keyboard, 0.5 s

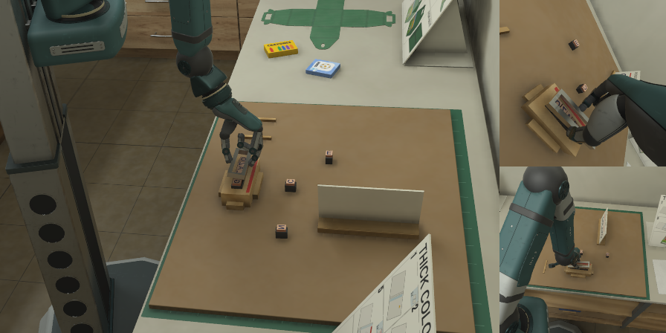R -71 873 1209, -16 95 -26, 98 13 -13, 20, tips 15 22 124, 15 70 126, 6 44 64. Base. Camera 960, -4 59 80, 100 6 0

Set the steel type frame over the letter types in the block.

> d1 f13 e1 l1 x15
